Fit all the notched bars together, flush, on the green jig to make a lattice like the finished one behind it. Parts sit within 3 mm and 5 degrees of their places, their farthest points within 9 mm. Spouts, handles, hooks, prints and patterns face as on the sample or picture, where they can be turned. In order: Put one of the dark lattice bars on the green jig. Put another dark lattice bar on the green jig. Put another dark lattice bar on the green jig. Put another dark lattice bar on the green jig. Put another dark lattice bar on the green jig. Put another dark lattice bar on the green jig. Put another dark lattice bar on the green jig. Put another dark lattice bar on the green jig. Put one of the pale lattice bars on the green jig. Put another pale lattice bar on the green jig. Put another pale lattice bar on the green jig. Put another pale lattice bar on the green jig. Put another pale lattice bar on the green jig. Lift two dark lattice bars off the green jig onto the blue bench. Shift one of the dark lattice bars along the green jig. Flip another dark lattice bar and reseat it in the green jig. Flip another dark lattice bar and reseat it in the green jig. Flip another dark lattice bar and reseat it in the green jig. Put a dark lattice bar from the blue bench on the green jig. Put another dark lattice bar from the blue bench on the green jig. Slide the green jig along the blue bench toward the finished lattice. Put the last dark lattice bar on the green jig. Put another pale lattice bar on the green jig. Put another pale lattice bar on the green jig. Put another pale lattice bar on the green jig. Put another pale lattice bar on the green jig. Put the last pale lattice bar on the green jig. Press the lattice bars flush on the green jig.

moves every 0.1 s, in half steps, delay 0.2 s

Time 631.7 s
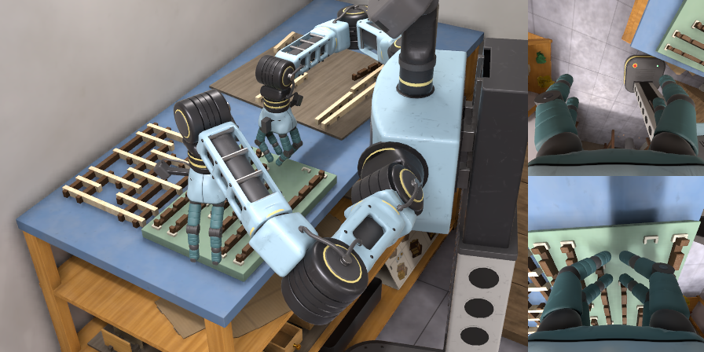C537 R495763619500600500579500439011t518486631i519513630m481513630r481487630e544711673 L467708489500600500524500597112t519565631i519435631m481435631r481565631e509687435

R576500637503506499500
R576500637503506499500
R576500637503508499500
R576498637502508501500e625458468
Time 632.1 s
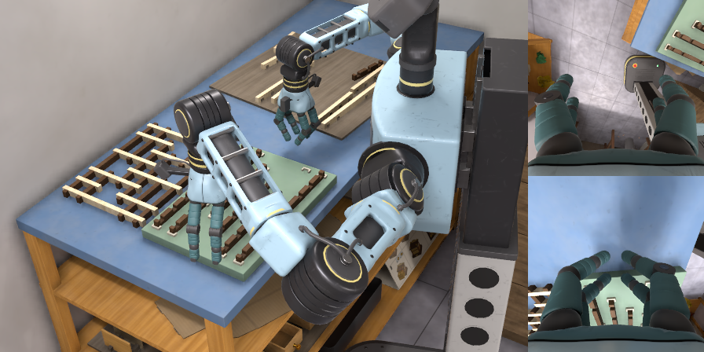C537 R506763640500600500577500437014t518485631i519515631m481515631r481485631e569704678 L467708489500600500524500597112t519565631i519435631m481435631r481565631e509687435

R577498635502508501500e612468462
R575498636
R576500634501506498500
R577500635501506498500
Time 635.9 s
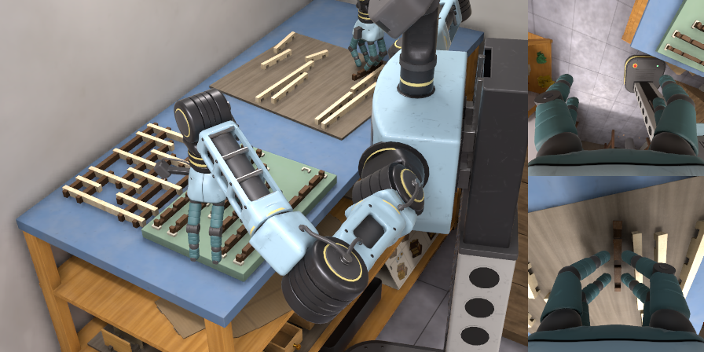C537 R559769735500600500565500424014t518485631i519515631m481515631r481485631e597697671 L467708489500600500524500597112t519565631i519435631m481435631r481565631e509687435

R497502501
R495500504
R493500507
R493498507
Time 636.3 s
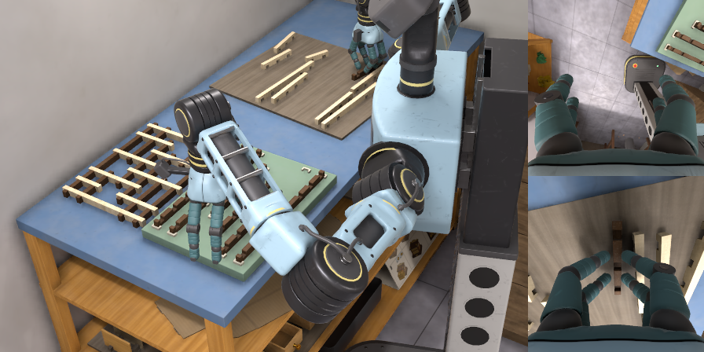C537 R558771735500600500565500424014t518485631i519515631m481515631r481485631e597697671 L467708489500600500524500597112t519565631i519435631m481435631r481565631e509687435

R498500503
R501500498500500500500
R505506496
R505510496
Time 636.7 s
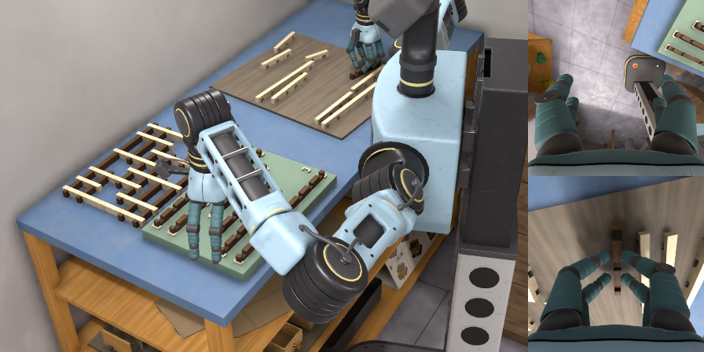C537 R557771736500600500565500424014t518485631i519515631m481515631r481485631e595698672 L467708489500600500524500597112t519565631i519435631m481435631r481565631e509687435

R502514497
R501512498
hold
hold
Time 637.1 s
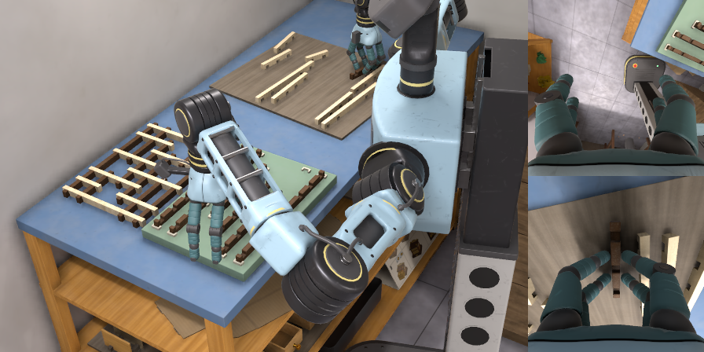C537 R557773736500600500565500424014t518485631i519515631m481515631r481485631e595698672 L467708489500600500524500597112t519565631i519435631m481435631r481565631e509687435

hold
Rt500505500i500495500m500495500r500505500
hold
Rt500505500i500495500m500495500
Rt500502499i500496499m500497499r500503499
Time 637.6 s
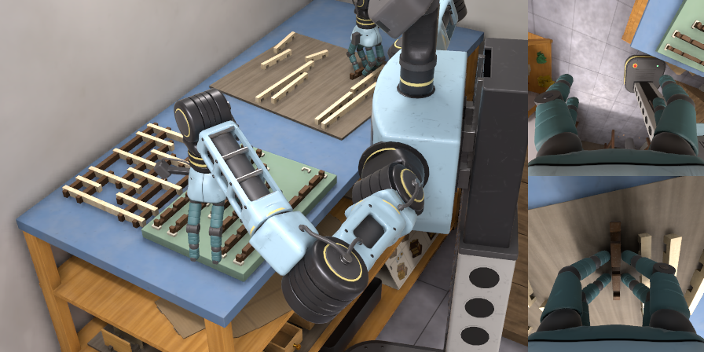C537 R557774736500600500565500424013t518485631i519515631m481515631r481485631e595698672 L467708489500600500524500597112t519565631i519435631m481435631r481565631e509687435

Rt500507497i500489495m500489495r500510496
Rt500511494i500482491m500483491r500517492
Rt500513494i500480490m500481491r500519491
R501490498m500482491
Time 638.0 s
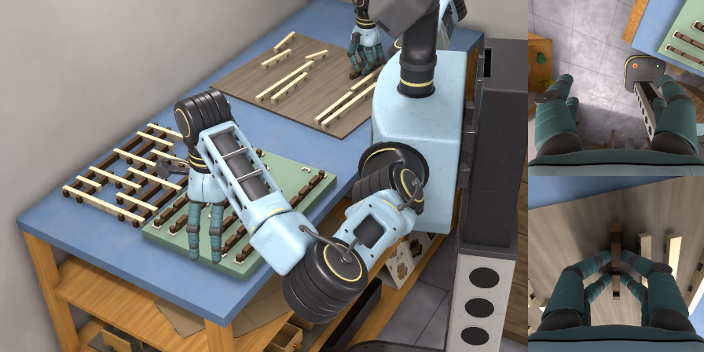C537 R557774736500600500565500424008t518488631i519512632m481512631r481488631e595698672 L467708489500600500524500597112t519565631i519435631m481435631r481565631e509687435

R502478497
R500458496r500518491
R498442489
R487436473500498500500
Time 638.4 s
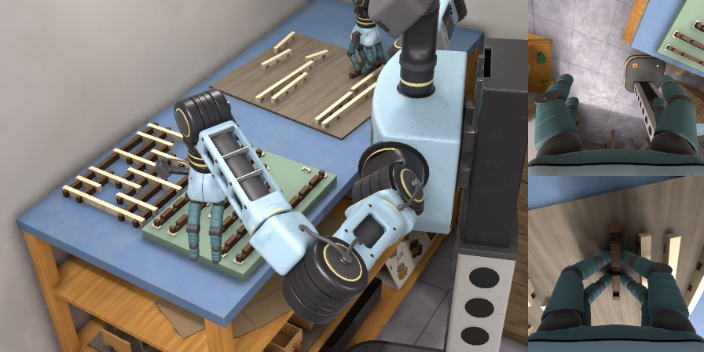C537 R557773736500600500565500424006t518489631i519511631m481511631r481489631e595698672 L467708489500600500524500597112t519565631i519435631m481435631r481565631e509687435

R475440453
R459454426500496500500e532488483
R447470404500494500500e533490481
R437482384499492502500e535492479
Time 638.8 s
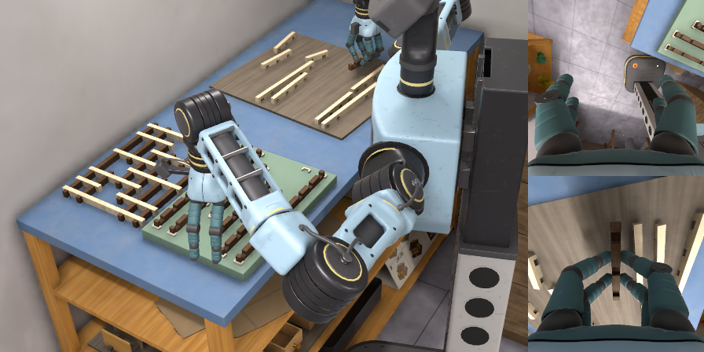C537 R556764733500600500566500424006t518489631i519511631m481511631r481489631e598696671 L467708489500600500524500597112t519565631i519435631m481435631r481565631e509687435

R431492370497492501500e528492482
R429496362497492501500e520494487
R430498358497492501500e513496491
R431498356497492501500
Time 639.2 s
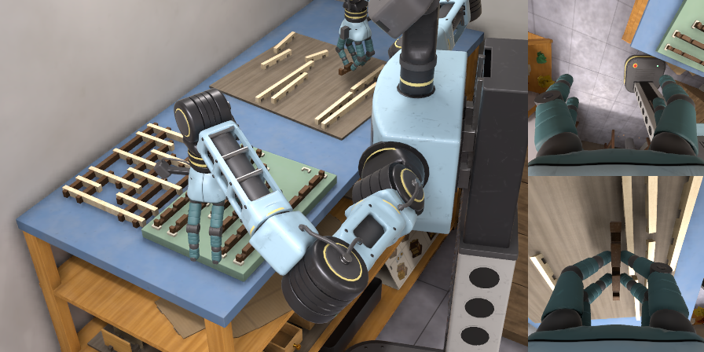C537 R547760717500600501568500427006t518489631i519511631m481511631r481489631e604694667 L467708489500600500524500597112t519565631i519435631m481435631r481565631e509687435

R432500354497492501500
R435500354497492501500
R435500354497492501500
R437500353497492501500e464514522
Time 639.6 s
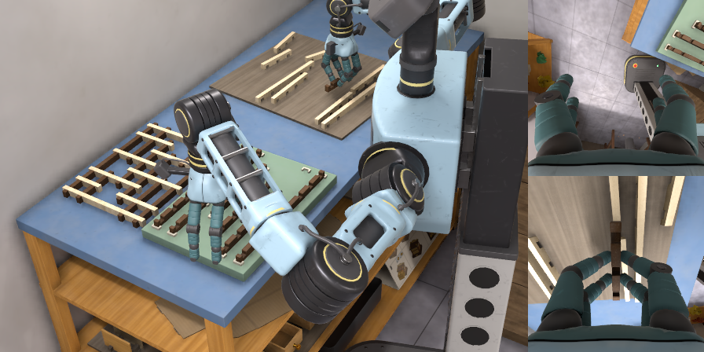C537 R535760696501600501571500430006t518489631i519511631m481511631r481489631e605693667 L467708489500600500524500597112t519565631i519435631m481435631r481565631e509687435

R438500351497492501500
R440500350496492502500
R441500351497492501500
R444498350497492501500
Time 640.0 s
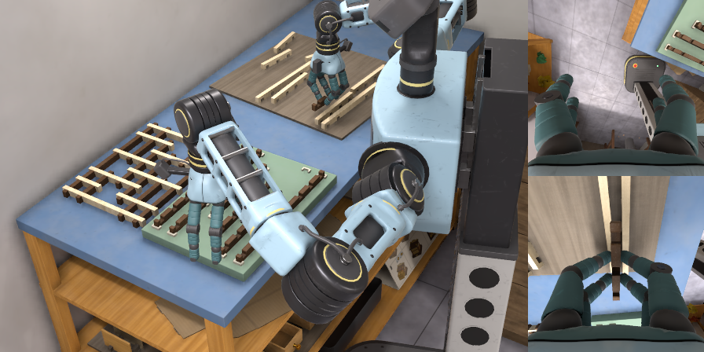C537 R525760673501600501574500433006t518489631i519511631m481511631r481489631e600694669 L467708489500600500524500597112t519565631i519435631m481435631r481565631e509687435

R447498350497492501500
R447498350497492501500
R450500349497492501500
R451500347497492501500
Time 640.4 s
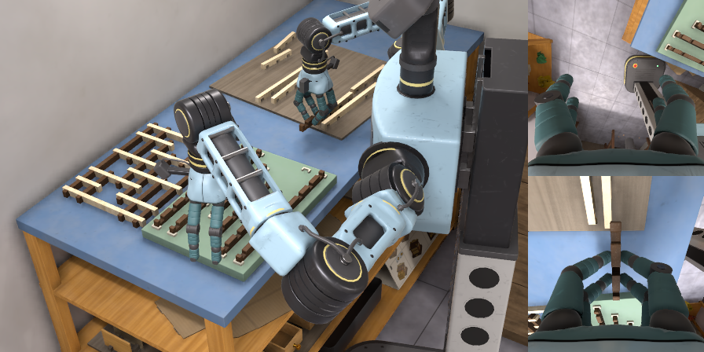C537 R516760651501600501577500436006t518489631i519511631m481511631r481489631e587698675 L467708489500600500524500597112t519565631i519435631m481435631r481565631e509687435

R454500349497492501500e335546494
R457498356497492501500e340538483
R462498366499492502500
R467502384499492502500
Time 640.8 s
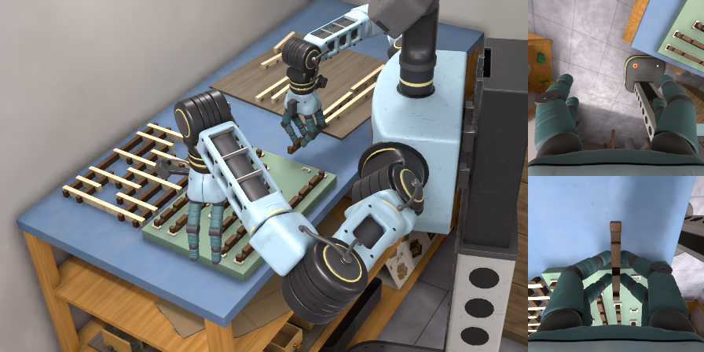C537 R508760628501600501579500439006t518489631i519511631m481511631r481489631e564706678 L467708489500600500524500597112t519565631i519435631m481435631r481565631e509687435

R474506403
R483514427497496501500
R488522448
R494524468
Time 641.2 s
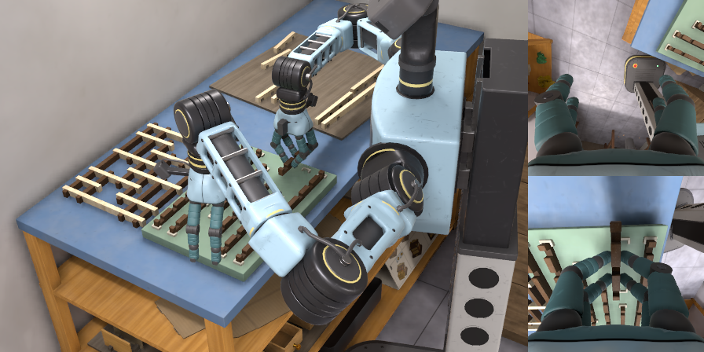C537 R502760609500600501582500442006t518489631i519511631m481511631r481489631e542711673 L467708489500600500524500597112t519565631i519435631m481435631r481565631e509687435

R498524485
R500516493
R501510498
hold
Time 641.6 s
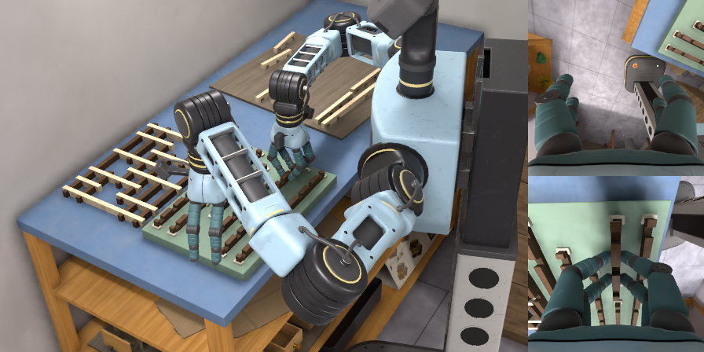C537 R500764602500600500582500443006t518489631i519511631m481511631r481489631e535713669 L467708489500600500524500597112t519565631i519435631m481435631r481565631e509687435

hold
hold
hold
hold
R503500502
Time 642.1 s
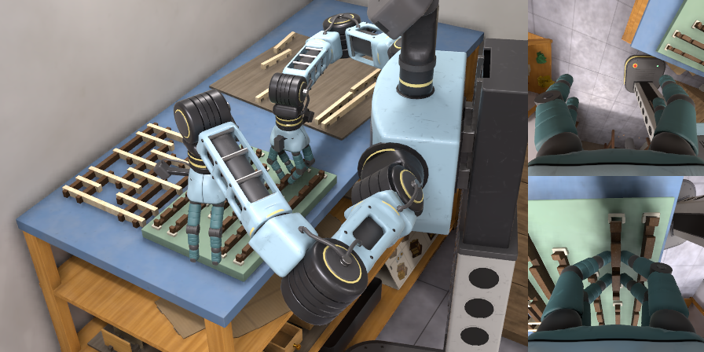C537 R500765602500600500582500443006t518489631i519511631m481511631r481489631e536714669 L467708489500600500524500597112t519565631i519435631m481435631r481565631e509687435

hold
R503500502
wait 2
R503506502502498501500
R506512502502496501500
R506516502
R506516502
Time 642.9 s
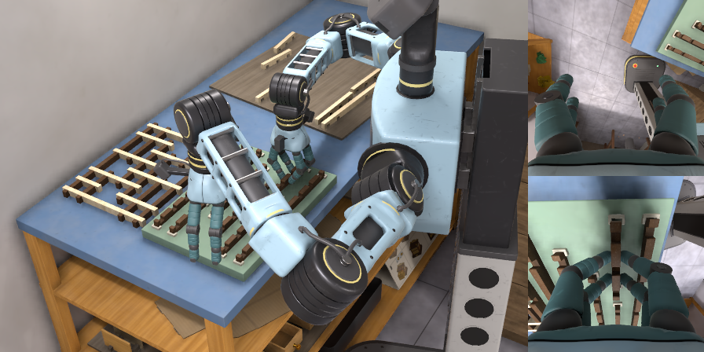C537 R500766602500600500582500443006t518489631i519511631m481511631r481489631e536714669 L467708489500600500524500597112t519565631i519435631m481435631r481565631e509687435

R503514502
R502512501t500511495i500481490
R502510501
R500508500t500508497i500485493m500487494r500514493
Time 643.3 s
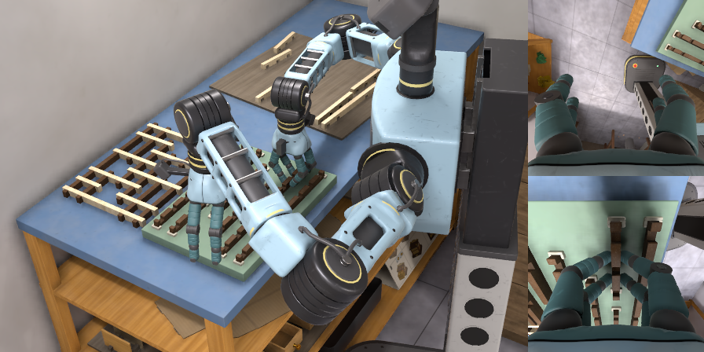C537 R500768602500600500583500445006t518489631i519511631m481511631r481489631e536715669 L467708489500600500524500597112t519565631i519435631m481435631r481565631e509687435

Rt500503499i500495498m500495498r500505498
R502504501t500499500i500501500m500501500r500499500
Rt500497500i500503500m500503500r500497500
Rt500495500i500505500m500505500r500495500
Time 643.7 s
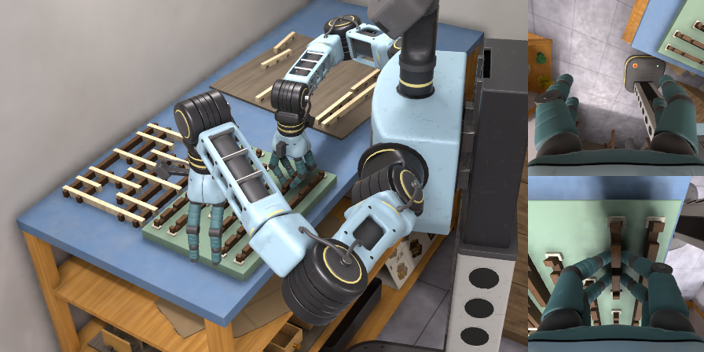C537 R500769602500600501583500444007t518489631i519512631m481512631r481488631e536716669 L467708489500600500524500597112t519565631i519435631m481435631r481565631e509687435

hold
hold
Ri500503500
Ri500502500
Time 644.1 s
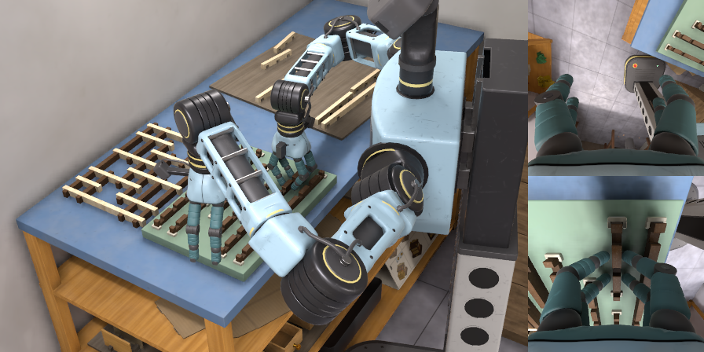C537 R500770602500600500583500445017t518484631i519516631m481517631r481483631e536716669 L467708489500600500524500597112t519565631i519435631m481435631r481565631e509687435

Ri500501500
Rt500499500
Rr500499500
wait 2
R503490499m500501500
R503480499
R502470501
R501464506
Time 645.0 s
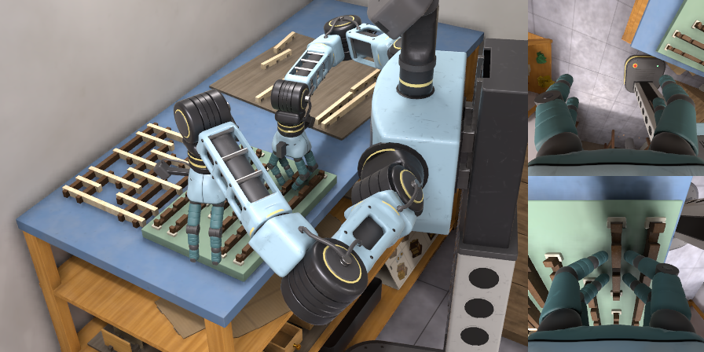C537 R500769602500600500583500445019t518482631i519518631m481517631r481482631e536716669 L467708489500600500524500597112t519565631i519435631m481435631r481565631e509687435

R505468518
R511474535
R515484562500502500500t500503499i500495498m500494498r500506498
R522492588500504500500t500502500i500498500m500498500r500502500
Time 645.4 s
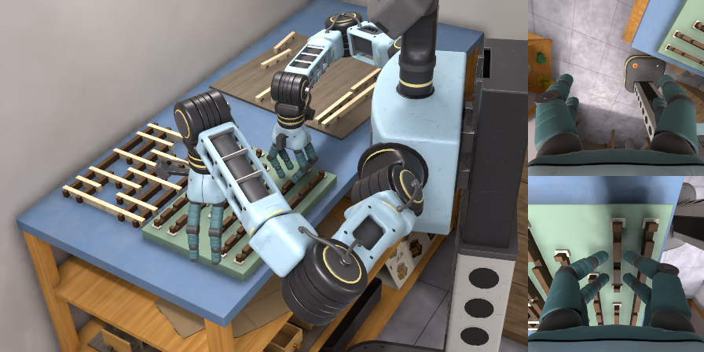C537 R501764603500600500583500444019t518482631i519518631m481518631r481482631e537714670 L467708489500600500524500597112t519565631i519435631m481435631r481565631e509687435

R530496612t500504499i500494498m500493498r500507498
R538498629500504500500t500507498i500488496m500488496r500512496
R545498638500504500500t500501500i500498500m500497500r500503500
R550500641503506499500t500504499i500493498m500493498r500507498
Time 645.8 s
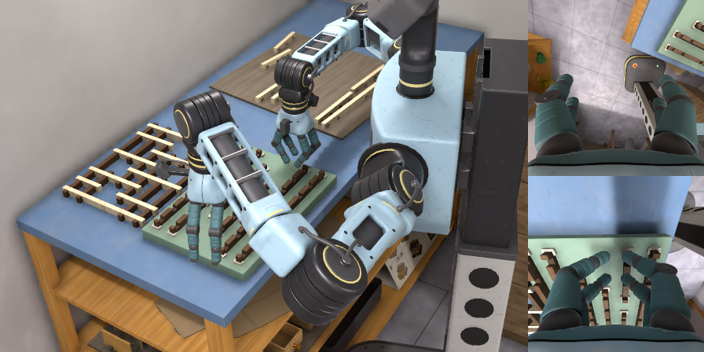C537 R504763617500600500582500443013t518485630i519514630m481514630r481486630e549710675 L467708489500600500524500597112t519565631i519435631m481435631r481565631e509687435

R554498642503506499500t500496502i500507503m500507503r500493503
R560500640503506499500r500493502
R564498638
R567498636502504501500m500504501e625458461
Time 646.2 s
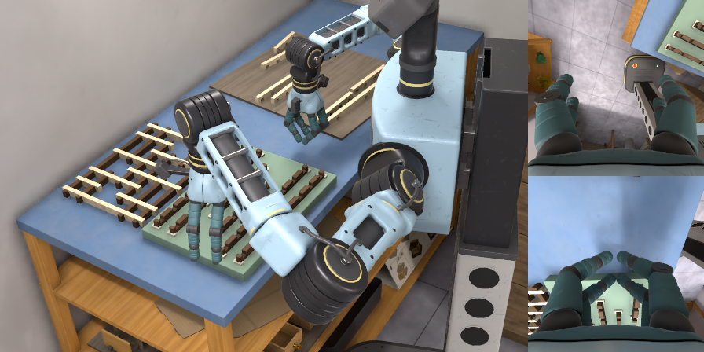C537 R511763638500600500581500441007t518487630i519510629m481510629r481490629e574703678 L467708489500600500524500597112t519565631i519435631m481435631r481565631e509687435

R574498633503504499500e609464456
R578500631503506499500e594472453
R583500627503506499500e586472451
R585500623e573476452
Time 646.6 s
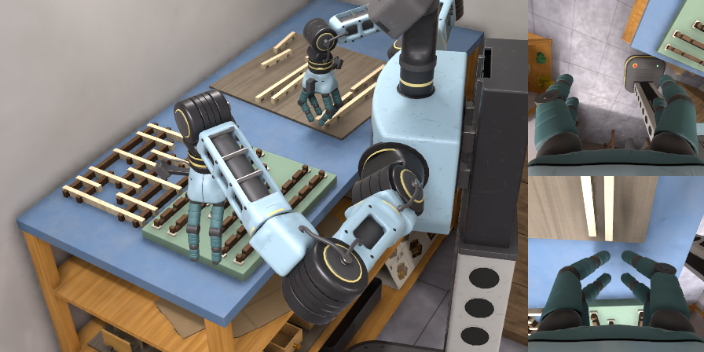C537 R522763659500600500579500439014t518485631i519515631m481515631r481485631e594696672 L467708489500600500524500597112t519565631i519435631m481435631r481565631e509687435

R586500614501504498500e560484458
R582500605501504498500
R576508589501504498500
R567516574503504499500
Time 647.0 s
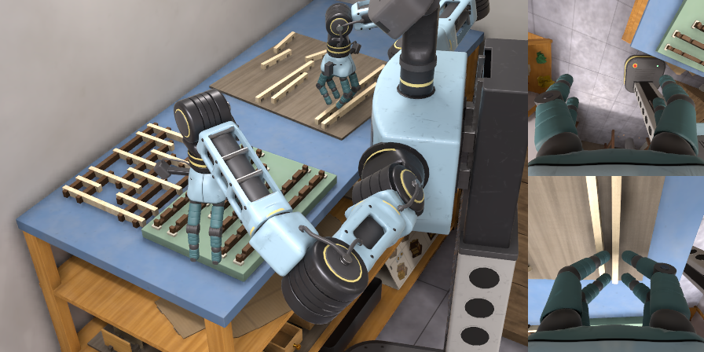C537 R534763679500600500578500437015t518485631i519515631m481515631r481485631e607692665 L467708489500600500524500597112t519565631i519435631m481435631r481565631e509687435

R551518554
R537518538
R523512524
R513508513500502500500
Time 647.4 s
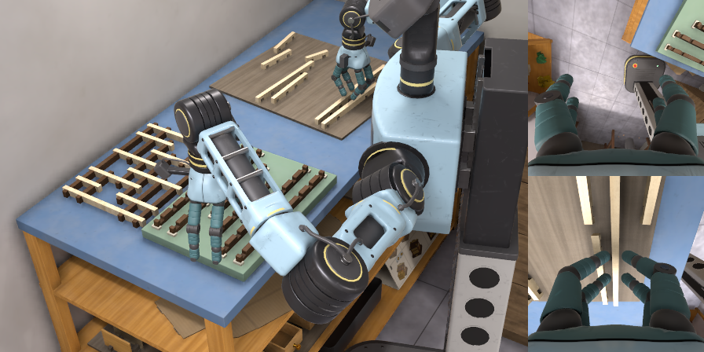C537 R544765690500600500577500436015t518485631i519515631m481515631r481485631e612691661 L467708489500600500524500597112t519565631i519435631m481435631r481565631e509687435

hold
hold
hold
hold
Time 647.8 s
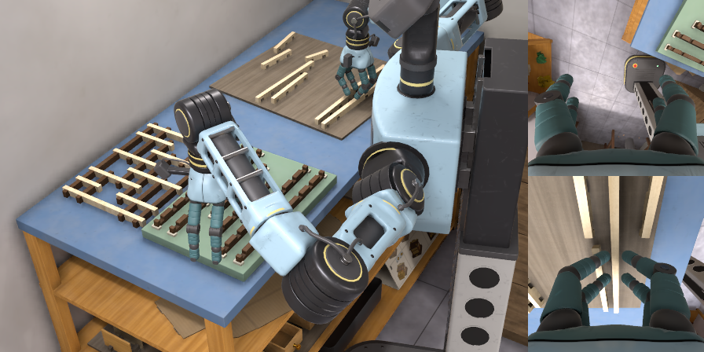C537 R546766692500600500576500435015t518485631i519515631m481515631r481485631e612690660 L467708489500600500524500597112t519565631i519435631m481435631r481565631e509687435

hold
hold
R499500497
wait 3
R501510498
R504520498
R504526498
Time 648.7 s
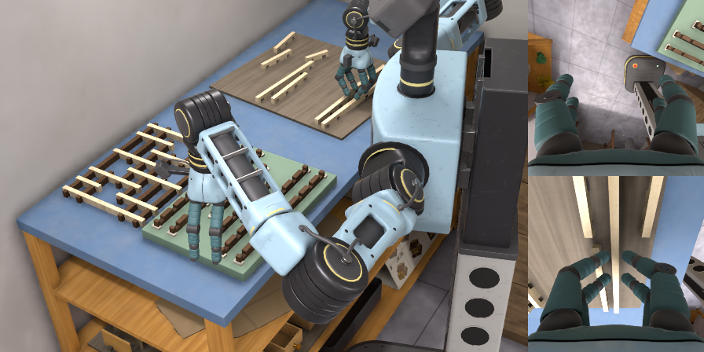C537 R546767692500600500576500435015t518485631i519515631m481515631r481485631e612690660 L467708489500600500524500597112t519565631i519435631m481435631r481565631e509687435

R503522499
R501516498
R501508498
R505504496
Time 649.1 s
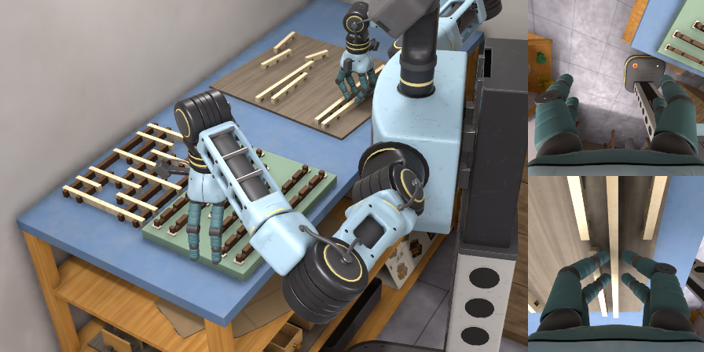C537 R546770692500600500576500435015t518485631i519515631m481515631r481485631e612690661 L467708489500600500524500597112t519565631i519435631m481435631r481565631e509687435

R509502494
R511500490
R511500490500498500500
R506500494
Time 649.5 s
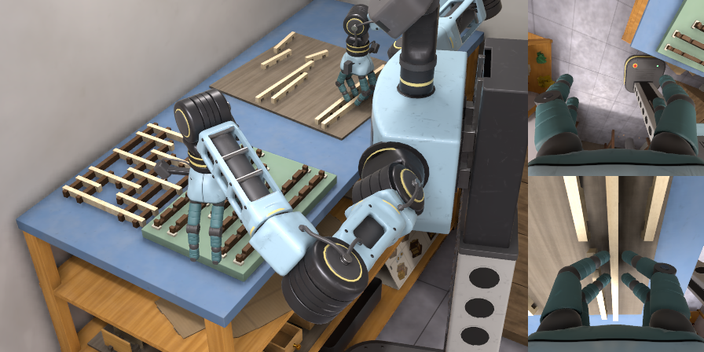C537 R547771692500600500576500435015t518485631i519515631m481515631r481485631e612690661 L467708489500600500524500597112t519565631i519435631m481435631r481565631e509687435

R503502499
R499506502
R499510502
R500512500
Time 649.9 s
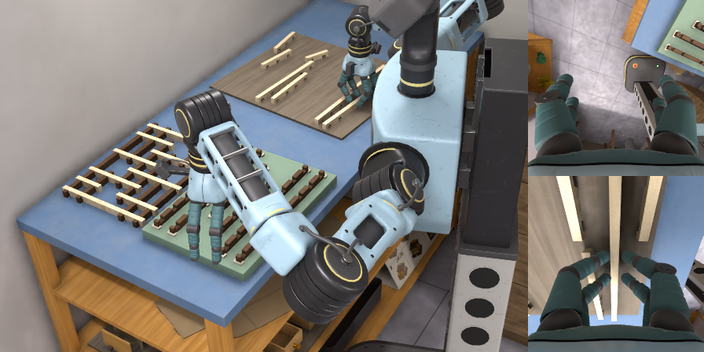C537 R548771691500600500576500436015t518485631i519515631m481515631r481485631e612690660 L467708489500600500524500597112t519565631i519435631m481435631r481565631e509687435

R500510500
hold
R501504498
hold
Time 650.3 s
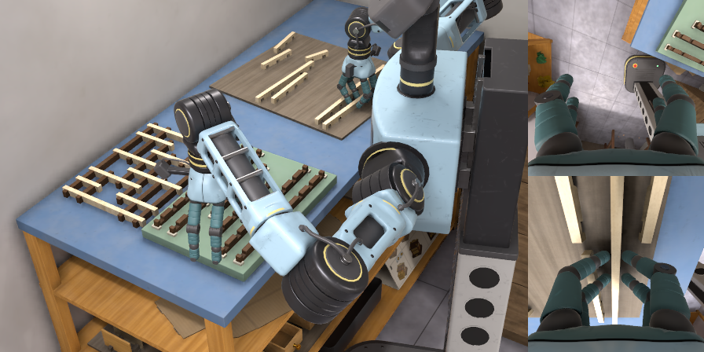C537 R548773691500600500576500436015t518485631i519515631m481515631r481485631e612690661 L467708489500600500524500597112t519565631i519435631m481435631r481565631e509687435

Rt500505500i500495500m500495500r500504500
hold
Rt500505500i500495500m500495500r500504500
Rt500501500i500499500m500499500r500500501
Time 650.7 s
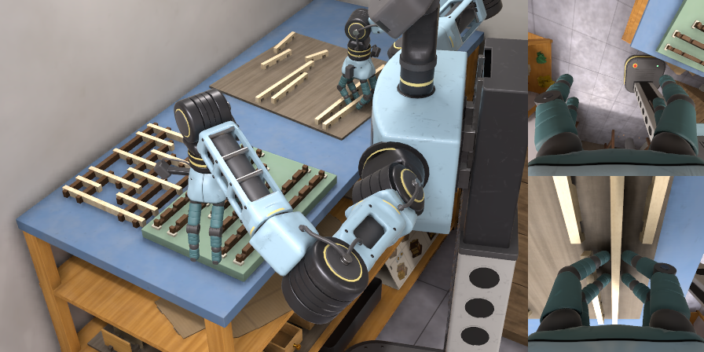C537 R547774691500600500576500436014t518485631i519515631m481515631r481485631e612690661 L467708489500600500524500597112t519565631i519435631m481435631r481565631e509687435

Rt500505498i500492497m500492497r500507498
Rt500510495i500485493m500485493r500515493
R502498501t500513494i500480490m500481490r500520490
R500490500e504504498
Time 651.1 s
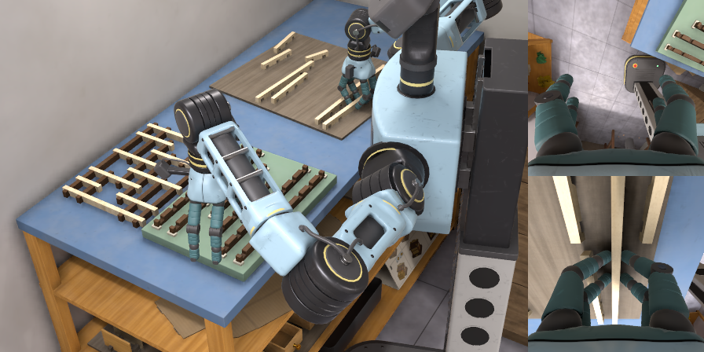C537 R547774691500600500576500436009t518488631i519513632m481512631r481487631e612690661 L467708489500600500524500597112t519565631i519435631m481435631r481565631e509687435

R501478498r500517492e509504494
R500460496e511500490
R496444491500498500500e512498489
R485438479500492500500
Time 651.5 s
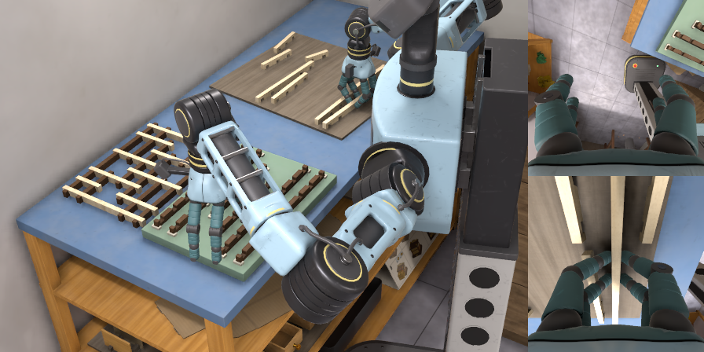C537 R547773691500600500576500436006t518489631i519512631m481511631r481488631e612690661 L467708489500600500524500597112t519565631i519435631m481435631r481565631e509687435

R473442461500486500500
R454456438500476500500
R437470417500468500500
R423484398500462500500
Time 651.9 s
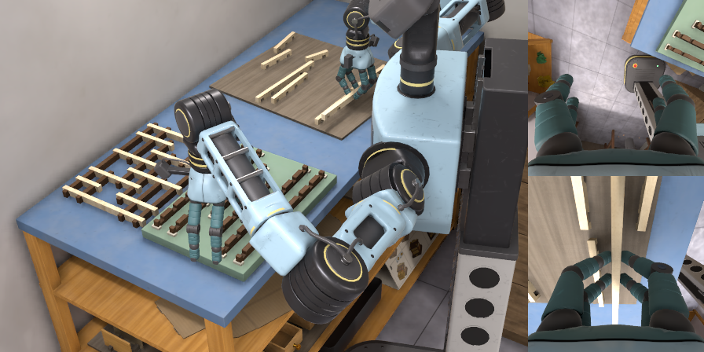C537 R546764689500600500578500438006t518489631i519512631m481511631r481488631e613690659 L467708489500600500524500597112t519565631i519435631m481435631r481565631e509687435

R416492387500460500500e448520545
R413498380499458502500
R410498378499458502500
R410498378497456501500
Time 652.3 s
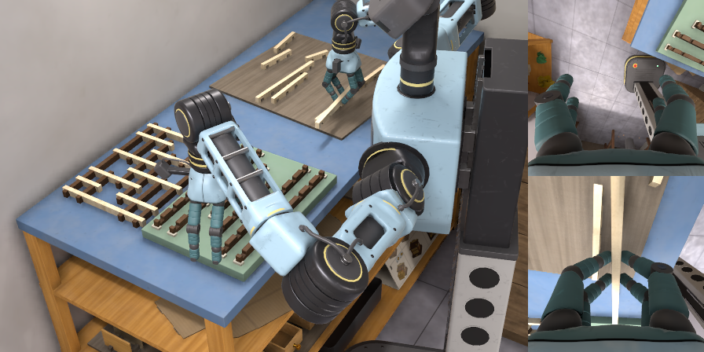C537 R535760675500600501588500453006t518489631i519512631m481511631r481488631e608691664 L467708489500600500524500597112t519565631i519435631m481435631r481565631e509687435

R408498377497456501500
R409500375497456501500
R409500375499456502500
R409500375499458502500
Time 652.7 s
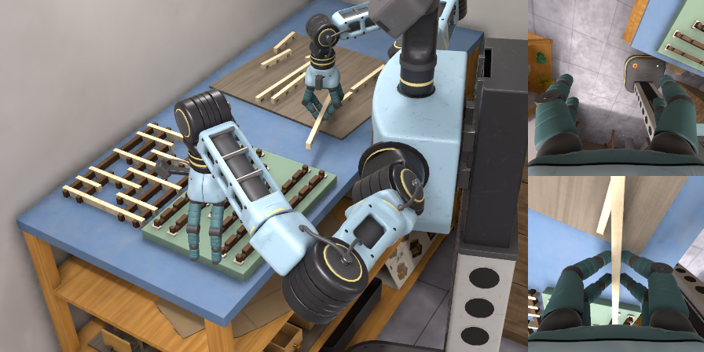C537 R520760656500600501597500475006t518489631i519512631m481511631r481488631e594696673 L467708489500600500524500597112t519565631i519435631m481435631r481565631e509687435

R409500375499458502500
R408498377499458502500e329546493
R410498378499456502500e333538476
R410498378499456502500e336530459
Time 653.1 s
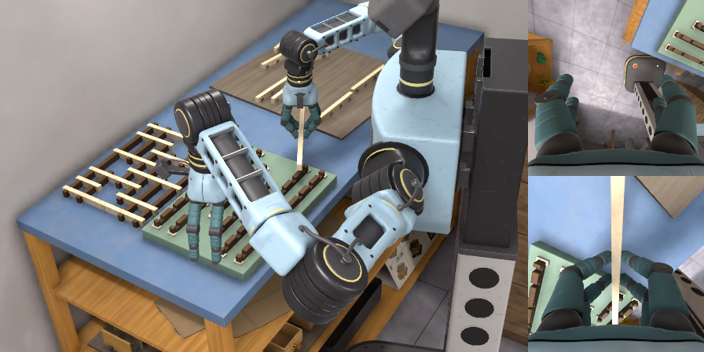C537 R505760637500600501600500498006t518489631i519512631m481511631r481488631e569704678 L467708489500600500524500597112t519565631i519435631m481435631r481565631e509687435

R410498378499456502500e342528442
R411498376499458502500
R409500375499458502500m500483492r500518491
R410500378499458502500
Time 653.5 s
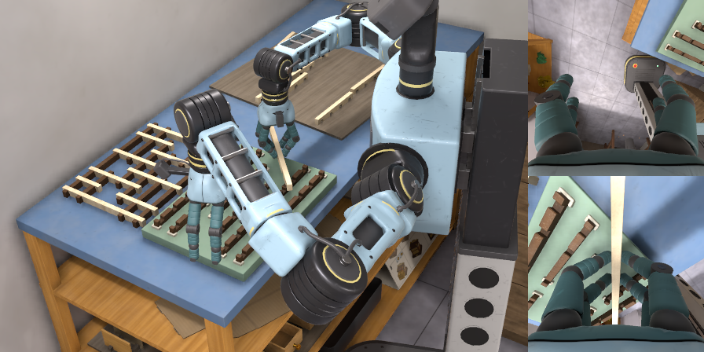C537 R491760618501600501598499521006t518489631i519512631m481511631r481488631e543710673 L467708489500600500524500597112t519565631i519435631m481435631r481565631e509687435

R410500378499456502500
R408500380499456502500
R408498380501456503500
R408498380501456503500
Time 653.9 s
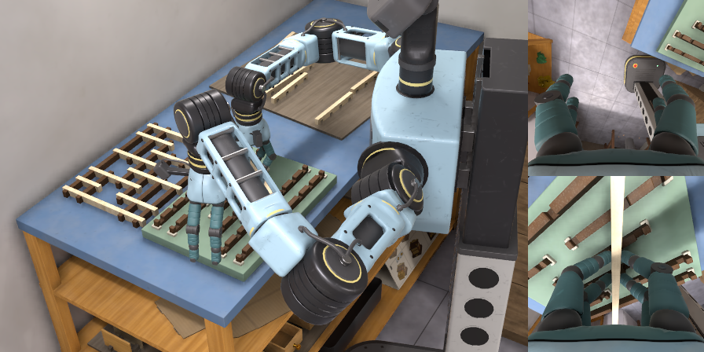C537 R476760599501600500590499543006t518489631i519512631m481511631r481488631e522713659 L467708489500600500524500597112t519565631i519435631m481435631r481565631e509687435

R410500381501456503500
R413500387498458503500
R419500396498460503500
R430506410498464503500
